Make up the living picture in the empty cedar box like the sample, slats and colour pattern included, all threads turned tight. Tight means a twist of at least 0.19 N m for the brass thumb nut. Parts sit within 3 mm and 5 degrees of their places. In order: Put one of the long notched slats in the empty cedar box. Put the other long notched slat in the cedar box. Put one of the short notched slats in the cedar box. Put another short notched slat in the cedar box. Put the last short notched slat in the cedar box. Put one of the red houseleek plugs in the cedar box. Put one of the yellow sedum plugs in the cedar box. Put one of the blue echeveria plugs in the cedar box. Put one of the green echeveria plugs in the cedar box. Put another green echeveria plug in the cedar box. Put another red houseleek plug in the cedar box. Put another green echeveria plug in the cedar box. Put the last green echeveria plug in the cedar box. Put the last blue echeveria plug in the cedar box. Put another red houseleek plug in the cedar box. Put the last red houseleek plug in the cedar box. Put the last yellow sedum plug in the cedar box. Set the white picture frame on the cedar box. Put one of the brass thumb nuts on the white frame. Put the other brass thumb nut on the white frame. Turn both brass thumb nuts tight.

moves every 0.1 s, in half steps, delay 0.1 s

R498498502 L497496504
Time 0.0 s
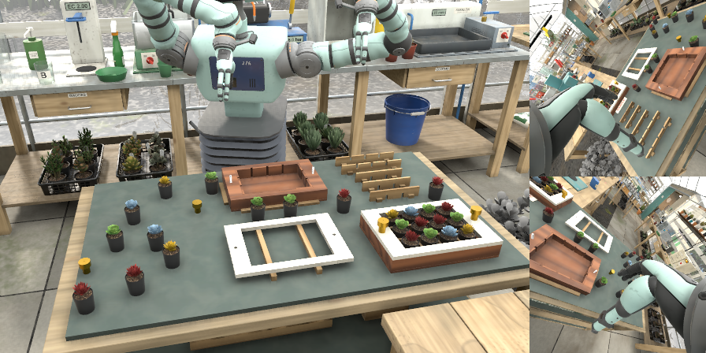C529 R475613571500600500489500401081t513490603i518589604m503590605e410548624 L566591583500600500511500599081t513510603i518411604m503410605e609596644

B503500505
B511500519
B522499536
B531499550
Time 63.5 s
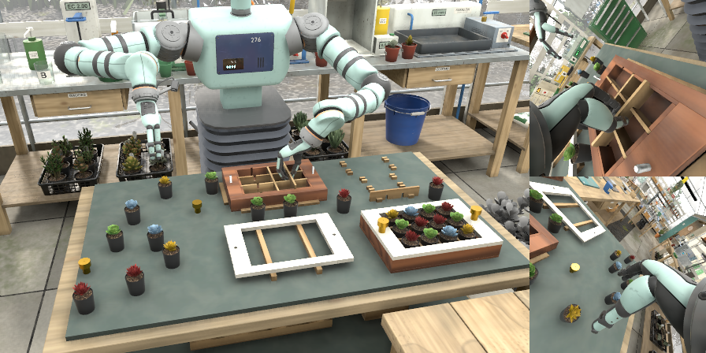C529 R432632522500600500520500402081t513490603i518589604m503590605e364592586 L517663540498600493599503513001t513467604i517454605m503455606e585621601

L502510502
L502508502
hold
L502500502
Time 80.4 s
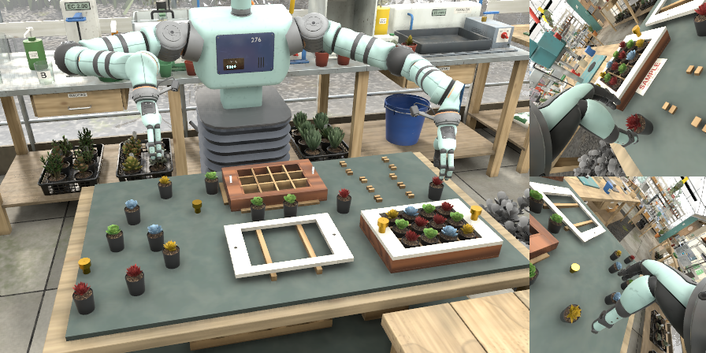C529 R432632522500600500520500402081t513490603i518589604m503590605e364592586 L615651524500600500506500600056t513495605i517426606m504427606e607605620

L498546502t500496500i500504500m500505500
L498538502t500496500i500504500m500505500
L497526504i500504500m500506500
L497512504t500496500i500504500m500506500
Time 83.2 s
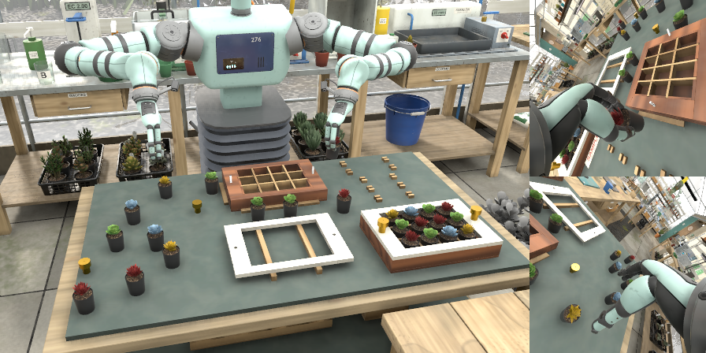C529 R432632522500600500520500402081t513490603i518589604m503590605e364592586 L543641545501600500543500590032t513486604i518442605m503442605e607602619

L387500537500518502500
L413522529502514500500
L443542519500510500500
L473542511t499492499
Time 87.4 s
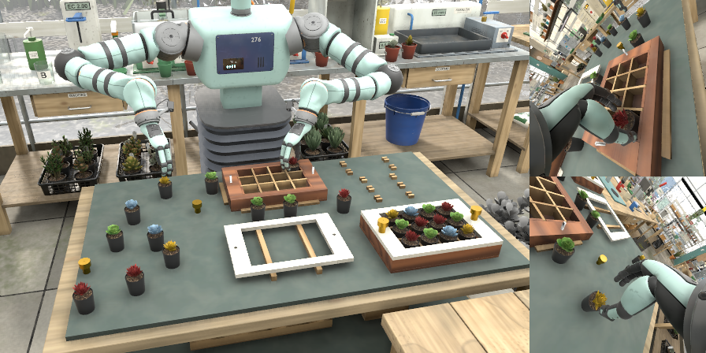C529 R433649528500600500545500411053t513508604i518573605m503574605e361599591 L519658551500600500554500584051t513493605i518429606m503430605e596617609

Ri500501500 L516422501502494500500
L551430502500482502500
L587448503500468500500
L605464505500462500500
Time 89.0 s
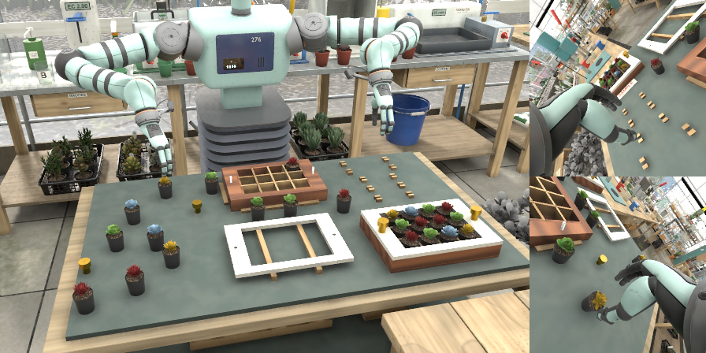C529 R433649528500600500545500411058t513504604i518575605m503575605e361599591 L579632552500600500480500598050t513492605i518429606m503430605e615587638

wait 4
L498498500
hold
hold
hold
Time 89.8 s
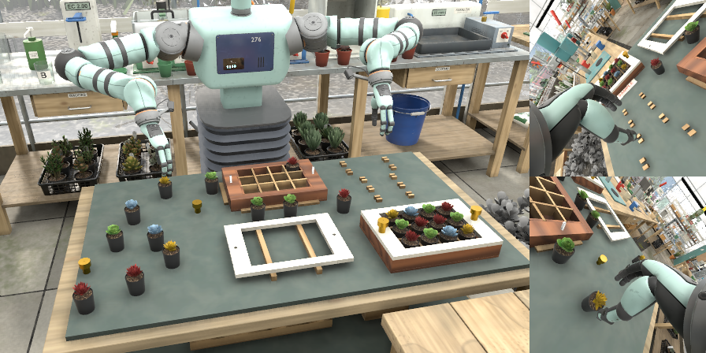C529 R433649528500600500545500411058t513504604i518575605m503575605e361599591 L579632552500600500480500598050t513492605i518429606m503430605e615587638

R500512502t500506500i500494500m500495500
R500528502
R500540502t500506500i500494500m500495500
R499546504t500505500i500495500m500495500
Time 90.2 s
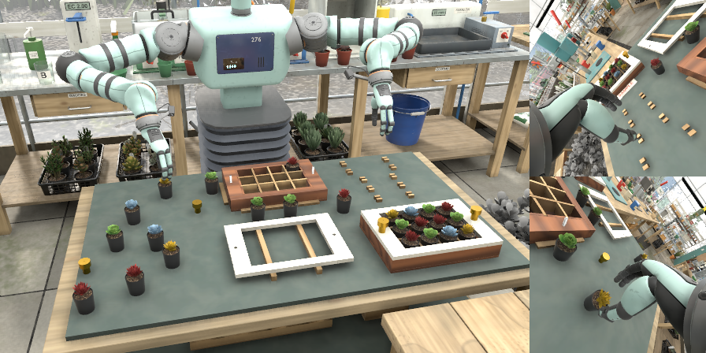C529 R433654528500600500545500411049t513509604i518570605m503570605e361601591 L579632552500600500480500598050t513492605i518429606m503430605e615587638

R499538504t500505500i500495500m500495500
R501526504502500498500i500495500m500495500
R502512502t500504500i500495500m500495500
R500502502500500500500t500504500i500495500m500495500
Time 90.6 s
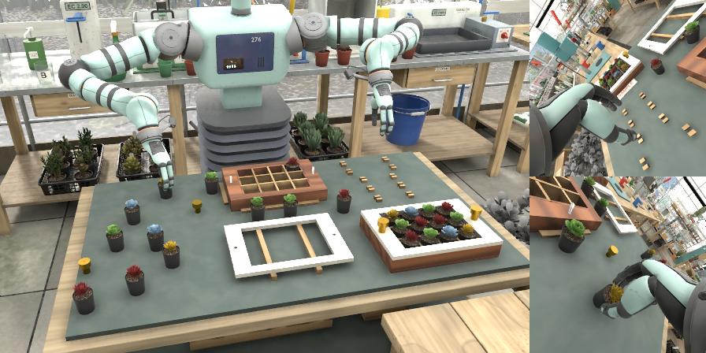C529 R433662529500600501545500411038t513514604i518564605m504565605e362606592 L579632552500600500480500598050t513492605i518429606m503430605e615587638

Rt500504500i500496500m500495500
Rt500499500i500501500m500495500
Rt500503500i500499500m500499500
Rt500508499i500496499m500499499
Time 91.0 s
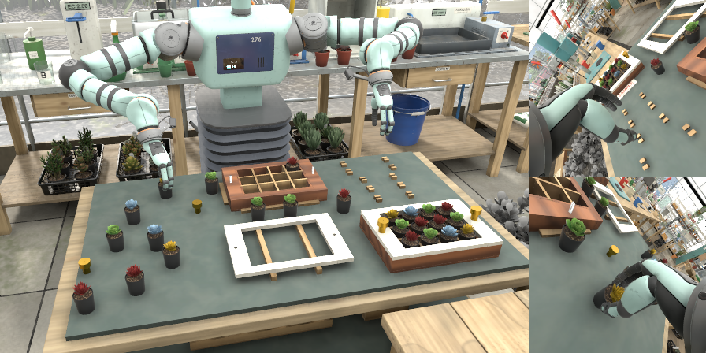C529 R433662529500600501545500411034t513515605i518561605m503561606e362607592 L579632552500600500480500598050t513492605i518429606m503430605e615587638

Rt500507499i500496499m500500499
R500494502t500504499i500498499
R500478502t500504499m500498499
R500456502i500497500
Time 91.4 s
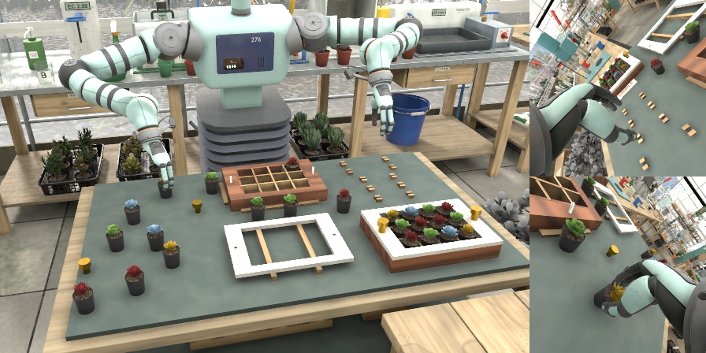C529 R433661529500600501545500411033t513516604i518561605m503562605e362607592 L579632552500600500480500598050t513492605i518429606m503430605e615587638

R500432502t500505500i500496500
R507418504500498500500
R538424512500490500500t500506500
R573440523500480500500t500507499m500497500
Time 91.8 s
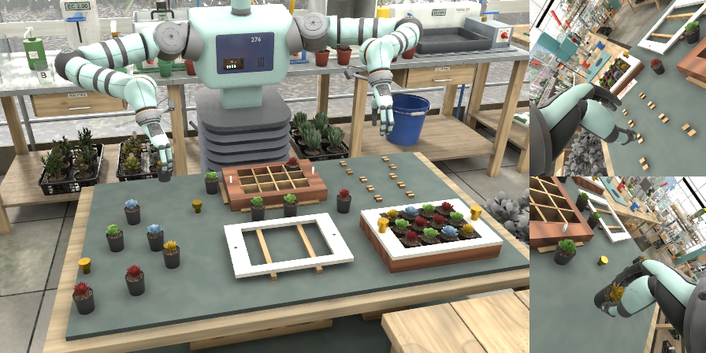C529 R435647529500600500546500411033t513516605i518560605m503561605e361599591 L579632552500600500480500598050t513492605i518429606m503430605e615587638

R598466530500472500500t501508499i499496500
R613486535500468500500i499495499
R617494536500466500500
R617496536500466498500
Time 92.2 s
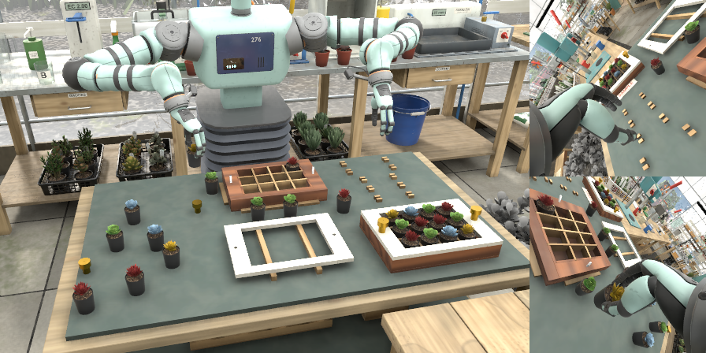C529 R457641536500600500564501423032t513516605i517560605m503561605e370602580 L579632552500600500480500598050t513492605i518429606m503430605e615587638

R619496538500466498500
R613500537500468498500
R584522527500476498500
R553542519498486498500
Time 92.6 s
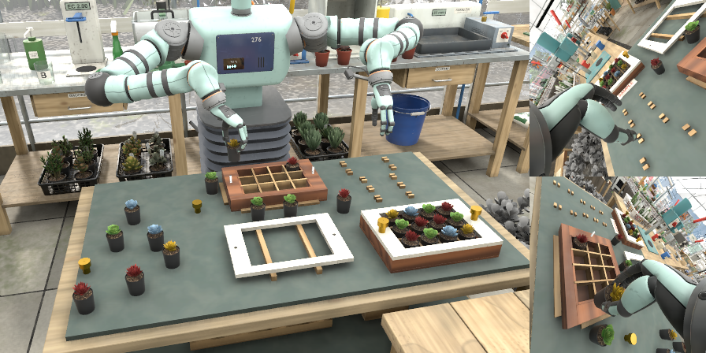C529 R482642543500600501581501442032t513516605i517560605m503561605e388609567 L579632552500600500480500598050t513492605i518429606m503430605e615587638

R522542511498494498500
R504532503500498500500
R498516502
hold
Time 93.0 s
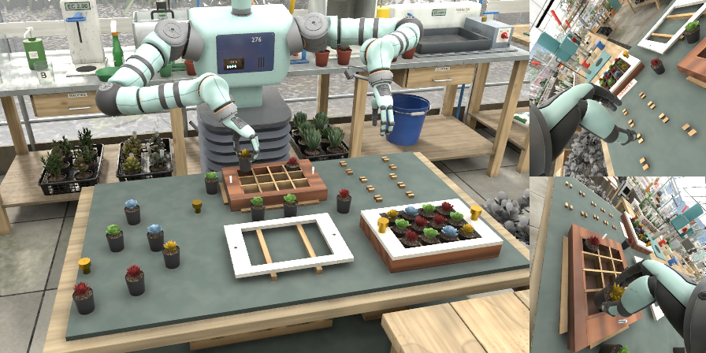C529 R487650545499600500584501445032t513516605i517560605m503561605e394616566 L579632552500600500480500598050t513492605i518429606m503430605e615587638

hold
Rt500508498i500495499
R498498502
hold
hold
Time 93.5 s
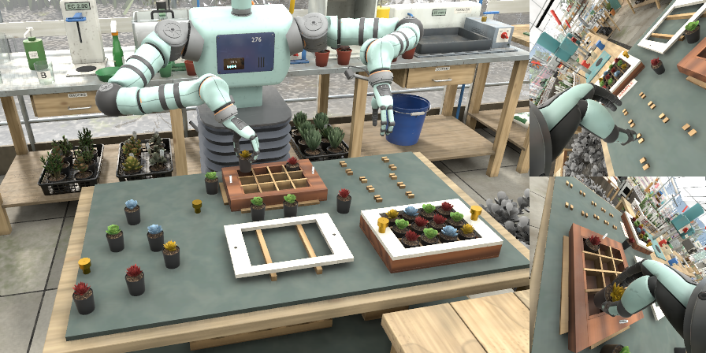C529 R487651545500600500584501445032t513516604i517560605m503561605e394616566 L579632552500600500480500598050t513492605i518429606m503430605e615587638

hold
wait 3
R498510502e501518506
R497526504
R497534504498500498500
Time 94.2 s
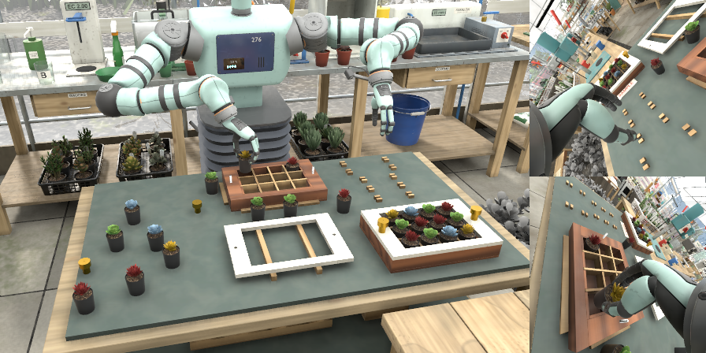C529 R487652545500600500584501445032t513516604i518560605m503561605e394618567 L579632552500600500480500598050t513492605i518429606m503430605e615587638

R498534502
R498526502
R498514502
R500506502
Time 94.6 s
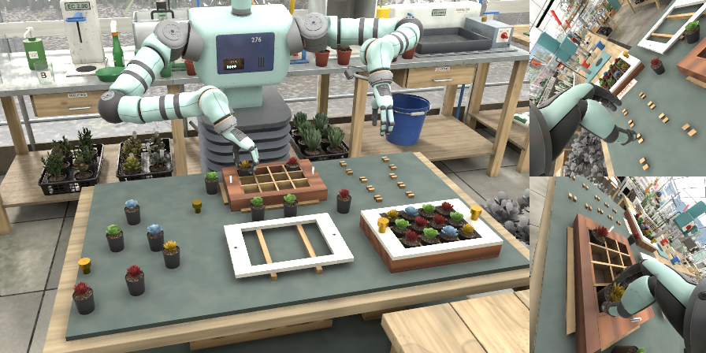C529 R487659545501600500584500445032t513516604i518560605m503561605e394623569 L579632552500600500480500598050t513492605i518429606m503430605e615587638

hold
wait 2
Rt500504500i500498500m500498500
R498498502t499500500i500499500m500499500
Rt500499500i500501500m500501500
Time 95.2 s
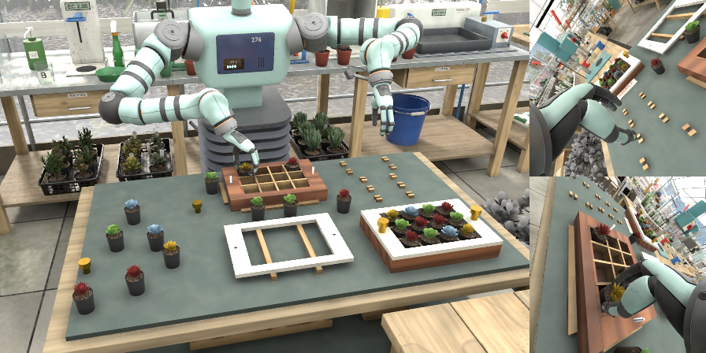C529 R487660545501600500584499445033t513516604i518560605m503561606e394624570 L579632552500600500480500598050t513492605i518429606m503430605e615587638

Rt500499500i500502500m500502500
Rt500498500i500503500m500503500
Rt500497500i500503500m500503500
R500496502t500492500i500509500m500511500
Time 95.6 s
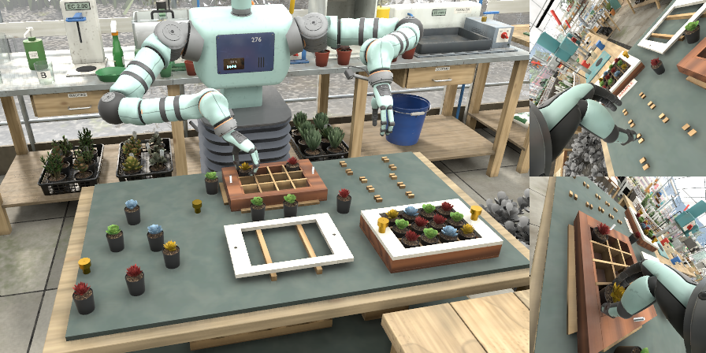C529 R487661545501600500584499445037t513514604i518563605m503563606e394624570 L579632552500600500480500598050t513492605i518429606m503430605e615587638

R500490502t500490500i500511500m500515499
R500476502t500493500m500511499
R496458501m500503500
R487436493
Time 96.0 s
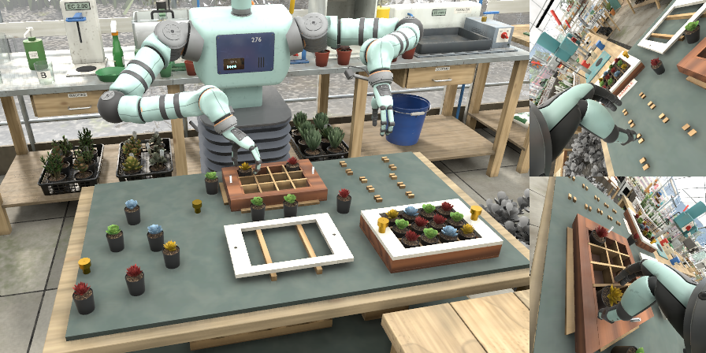C529 R487657545501600500584499445058t513505604i518574605m503577605e394622569 L579632552500600500480500598050t513492605i518429606m503430605e615587638

R471424482
R440446464
R411480446
R399500435
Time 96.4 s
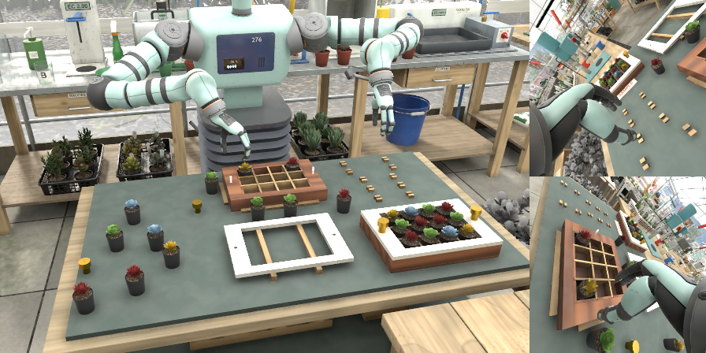C529 R480646540501600500584499445058t513504604i518574605m503575605e388613568 L579632552500600500480500598050t513492605i518429606m503430605e615587638

R397504435
R397504435500500502500e459492533
R399506435
R399506435
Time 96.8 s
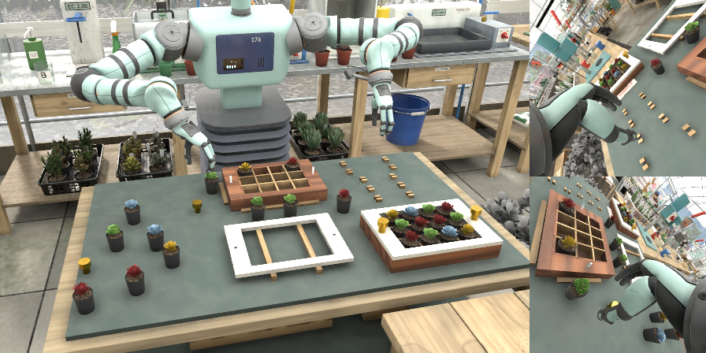C529 R455647523501600500584500445058t513504604i518574605m503575606e376609576 L579632552500600500480500598050t513492605i518429606m503430605e615587638

R399504435
R401504435
R401504435
R411502444
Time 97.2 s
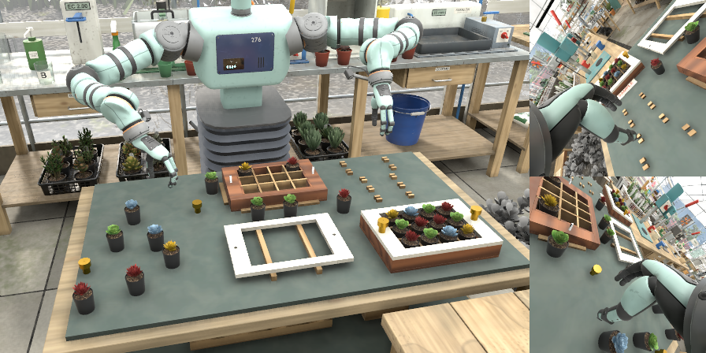C529 R436648510501600500584500445058t513504604i518574605m503575606e371607580 L579632552500600500480500598050t513492605i518429606m503430605e615587638

R428502453
R449502467
R471500482
R487496493
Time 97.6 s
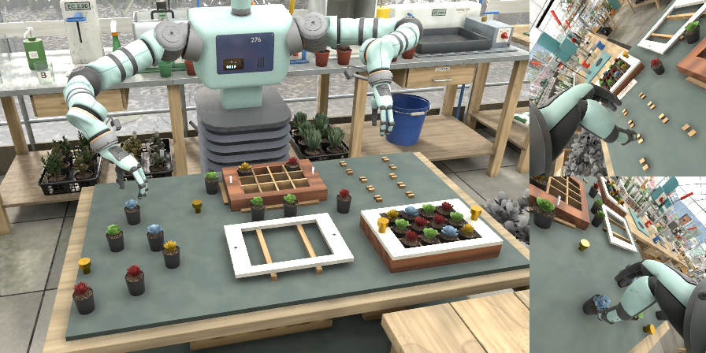C529 R419649499501600500584499445058t513504604i518574605m503575606e373608578 L579632552500600500480500598050t513492605i518429606m503430605e615587638

hold
hold
hold
hold
R502512502t500506500i500495500m500495500
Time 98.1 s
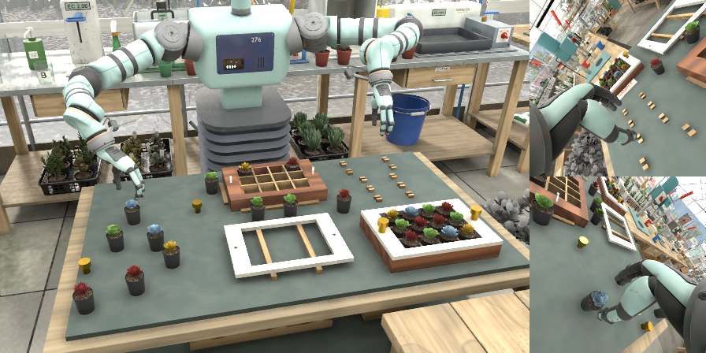C529 R418649498500600500584500445058t513504604i518574605m503575606e374608578 L579632552500600500480500598050t513492605i518429606m503430605e615587638

R501530504
R501540504t500506500m500495500
R501546504t500505500i500495500m500495500
R501538504t500505500i500495500m500495500
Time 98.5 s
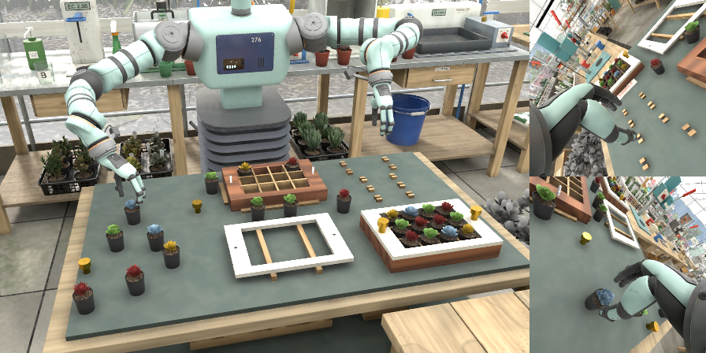C529 R418655498500600500584500445048t513509604i518570605m503570606e374611578 L579632552500600500480500598050t513492605i518429606m503430605e615587638

R501526504i500495500m500495500
R499512504t500504500i500495500m500494500
Rt500504500i500495500m500494500
Rt500504500i500494500m500494500
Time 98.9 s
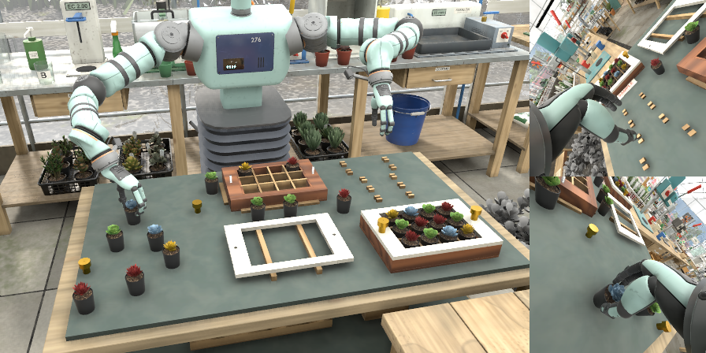C529 R418662499500600500584500445037t513514604i518564605m503564606e375615579 L579632552500600500480500598050t513492605i518429606m503430605e615587638

Rt500499500i500494500m500494500
Rt500503499i500498499m500499499
Rt500508499i500497499m500499499
Rt501511499
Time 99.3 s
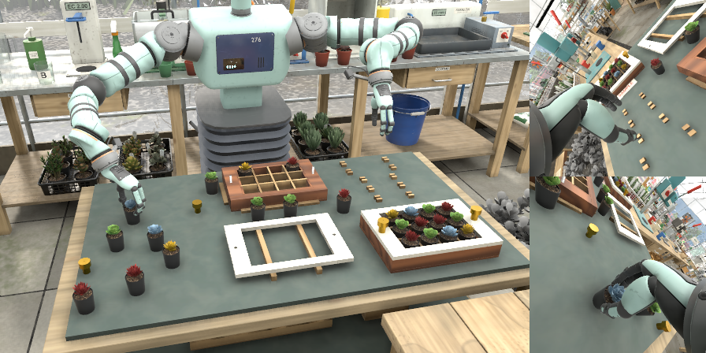C529 R418662499500600500584500445033t513514604i518560605m503560606e375615579 L579632552500600500480500598050t513492605i518429606m503430605e615587638

R502494502i500496499m500497499
R502478502i500494499
R500458502
R500436502
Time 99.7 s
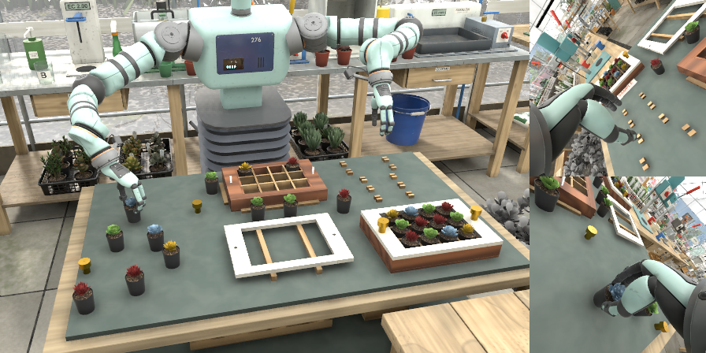C529 R418660499500600500584500445032t513516605i518561605m503561605e375614579 L579632552500600500480500598050t513492605i518429606m503430605e615587638

R505420505
R531422520
R560438538
R584462551
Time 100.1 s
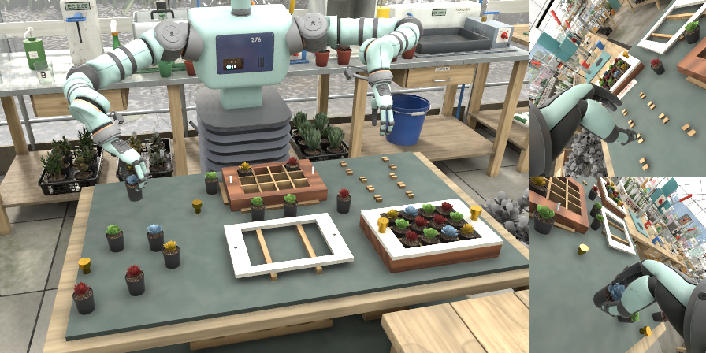C529 R423644501500600500584500445032t513516605i518560605m503560605e372606578 L579632552500600500480500598050t513492605i518429606m503430605e615587638

R598484560
R604496564
R604498564
R603498565
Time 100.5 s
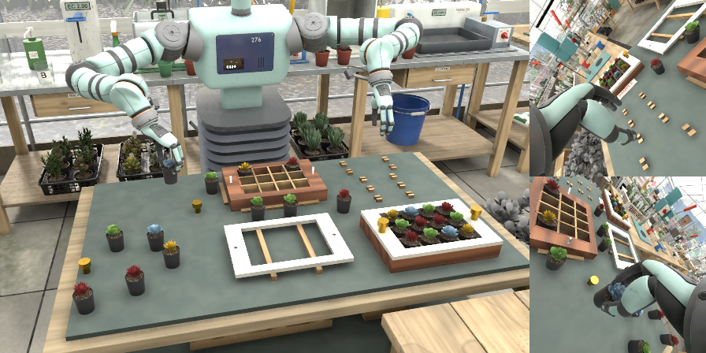C529 R444641514499600500584500445032t513516605i518560605m503560605e372604578 L579632552500600500480500598050t513492605i518429606m503430605e615587638

R605496566
R606496564
R604496564
R602496563
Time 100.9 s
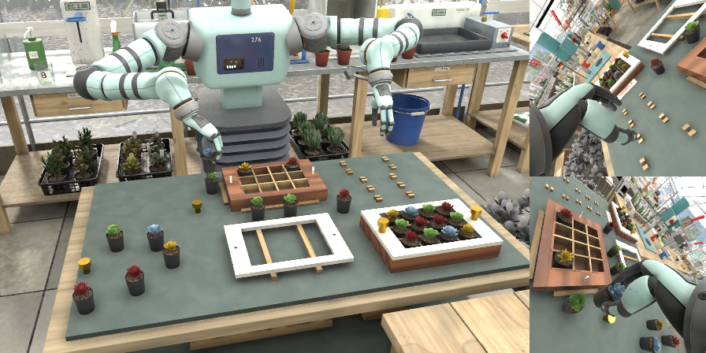C529 R467641528499600500584500445032t513516605i518560605m503560605e379606572 L579632552500600500480500598050t513492605i518429606m503430605e615587638

R602496563
R602496563
R596500562
R572522547
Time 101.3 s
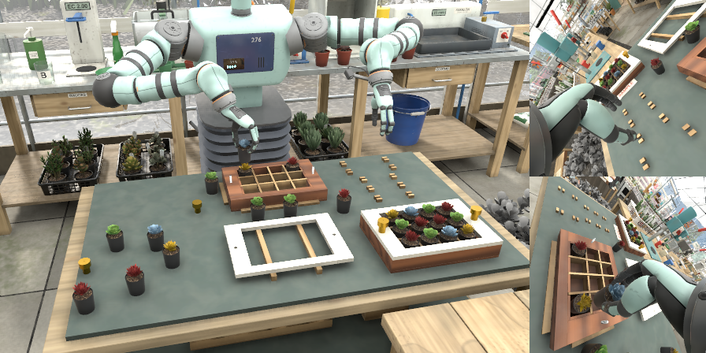C529 R490641542500600500584500445032t513516605i518560605m503560605e395608563 L579632552500600500480500598050t513492605i518429606m503430605e615587638

R543544529
R518544514
R503530505
R496514501
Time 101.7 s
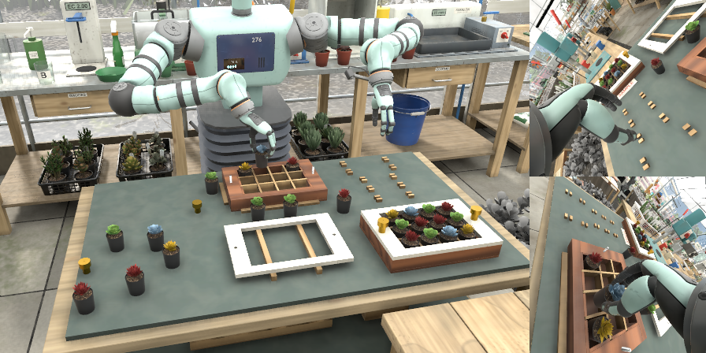C529 R499649547500600500584500445032t513516605i518560605m503560605e405614561 L579632552500600500480500598050t513492605i518429606m503430605e615587638

hold
hold
hold
hold
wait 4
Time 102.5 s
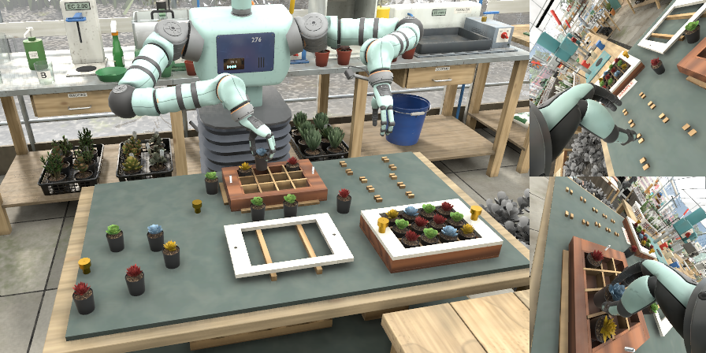C529 R498651547500600500584500445032t513516605i518560605m503560605e405616562 L579632552500600500480500598050t513492605i518429606m503430605e615587638

hold
R496512501
R496526501e498528512
R495534503
R497534504
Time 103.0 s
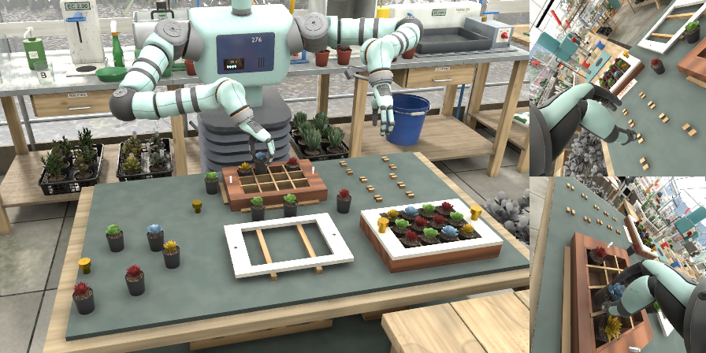C529 R498655547500600500584500445032t513516605i518560605m503560605e404619563 L579632552500600500480500598050t513492605i518429606m503430605e615587638

R498524502
R498514502
R500506502
hold
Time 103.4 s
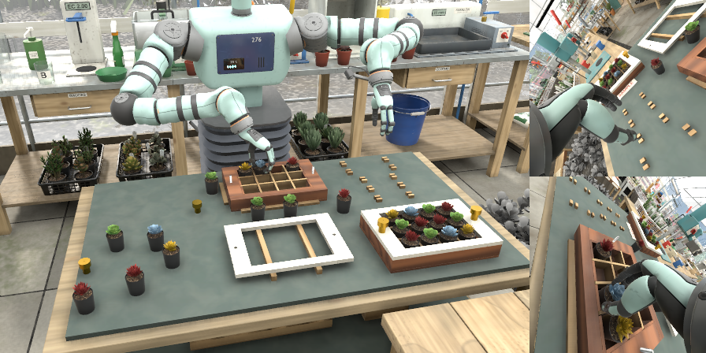C529 R498660547500600500584500445032t513516605i518560605m503560605e404623565 L579632552500600500480500598050t513492605i518429606m503430605e615587638

hold
R498496502
Rt500507499i499496500m501498500
R498498502t500502500i500499500m500499500
Rt500499500i500501500m500501500
Rt500499500
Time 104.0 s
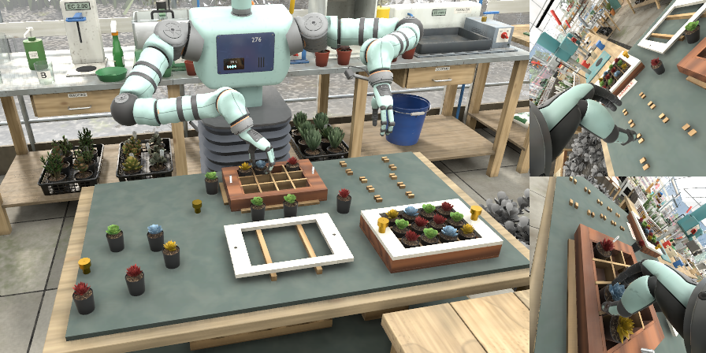C529 R498660547500600500584500445032t513516605i518561606m503561606e404623565 L579632552500600500480500598050t513492605i518429606m503430605e615587638

Rt500498500i500502500m500502500
Rt500497500i500502500m500503500
Rt500495500i500506500m500506500
R498496502t500490500i500511500m500511500
R498492502i500510500m500512500
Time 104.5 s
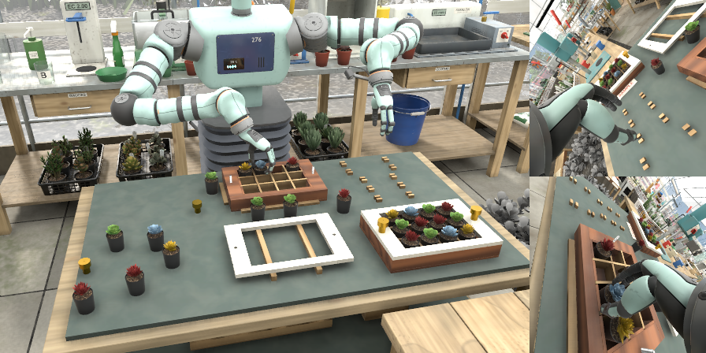C529 R498661547500600500584500445040t513512605i518564606m503564606e404623565 L579632552500600500480500598050t513492605i518429606m503430605e615587638

R500480502
R498464502m500503500
R492440500500502500500
R481428494500504500500
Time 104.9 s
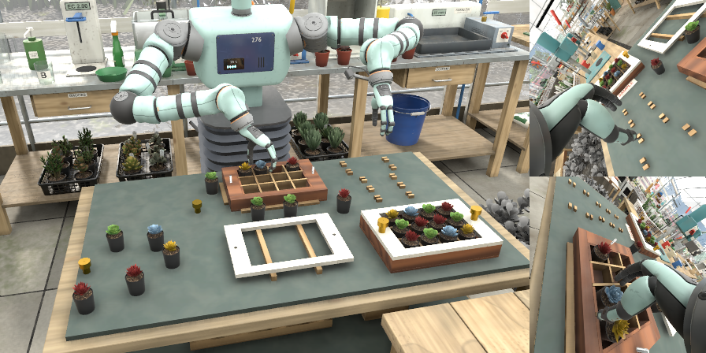C529 R498657547500600500584500445058t513504605i518574606m503576606e404621564 L579632552500600500480500598050t513492605i518429606m503430605e615587638

R449448482500512500500
R414478471500518500500
R399498466500522500500
R399508466500522500500
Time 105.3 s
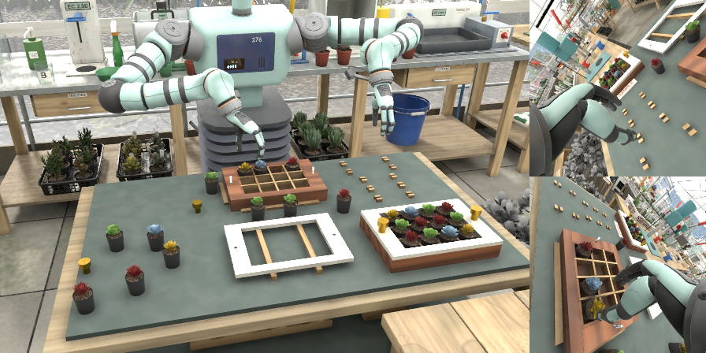C529 R487646543500600500579500438059t513504605i518574606m503575606e395612564 L579632552500600500480500598050t513492605i518429606m503430605e615587638

R412510470500520500500
R429508476500516500500
R453504482500510502500
R473502491500506502500
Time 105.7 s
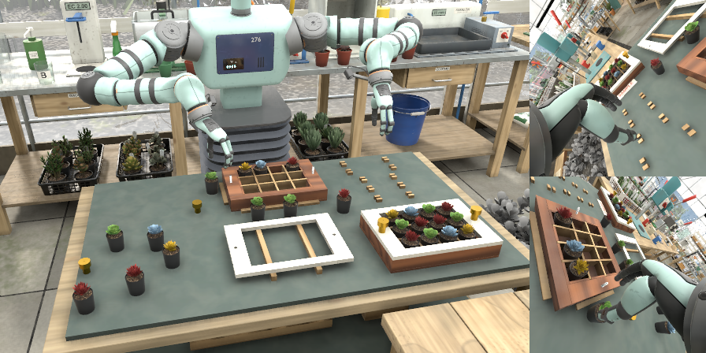C529 R468649536501600500569499427059t513504605i518574606m503575606e380610573 L579632552500600500480500598050t513492605i518429606m503430605e615587638

R486500497
hold
R500496502
hold
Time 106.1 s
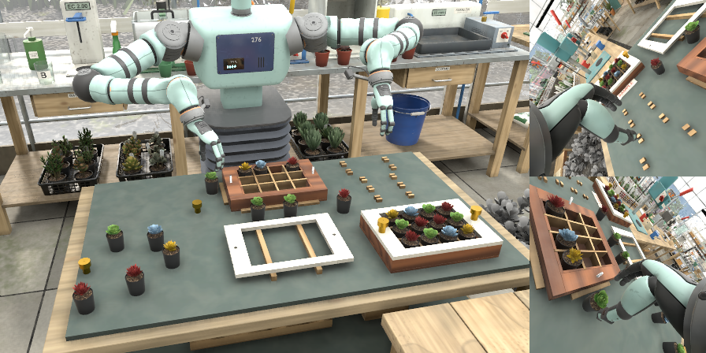C529 R464649534500600500567500426059t513504605i518574606m503575606e377609574 L579632552500600500480500598050t513492605i518429606m503430605e615587638

hold
hold
hold
R500498502
R502498502
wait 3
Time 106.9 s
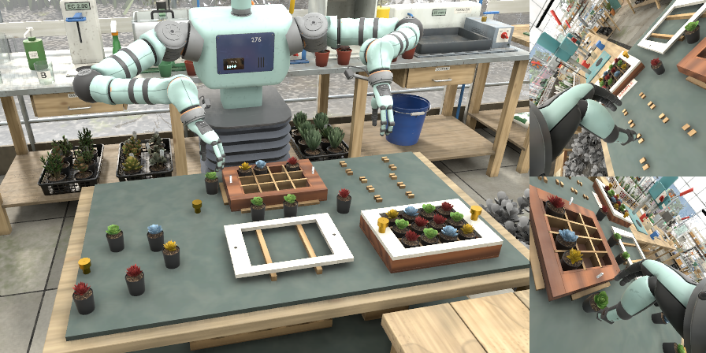C529 R465649534500600500567500426059t513504605i518574606m503575606e378609574 L579632552500600500480500598050t513492605i518429606m503430605e615587638

R498512502t500504500i500496500m501495500
R498528502
R498542502m500495500
R496546499t500503500i500496500m500495500
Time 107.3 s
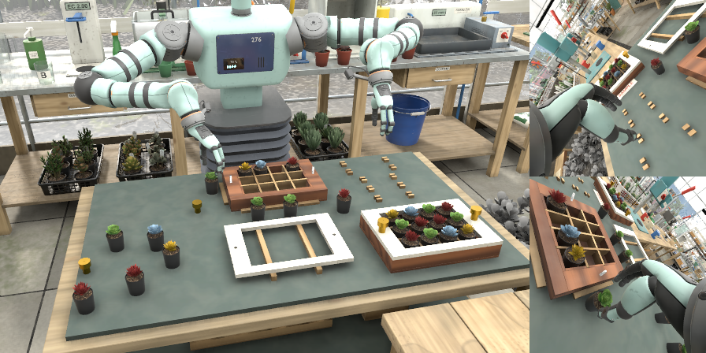C529 R465654534500600500567500426052t513507605i518571606m504571606e378611575 L579632552500600500480500598050t513492605i518429606m503430605e615587638

R496538501t500504500i500496500m500495500
R498526502i500496500m500494500
R498512502t500504500i500495500m500494500
Rt500504500i500495500m500494500
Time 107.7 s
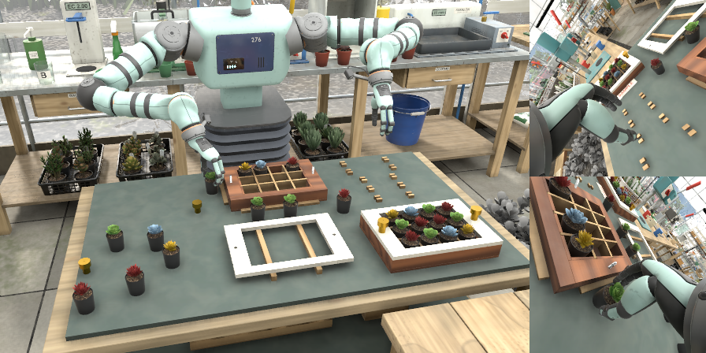C529 R464662534500600500567500426043t513510605i518566606m504565606e378616577 L579632552500600500480500598050t513492605i518429606m503430605e615587638

R500498502t500504500i500494500m500494500
Rt500504500i500494500m500494500
Rt500505500i500494500m500494500
Rt500500499i500494500m500500499
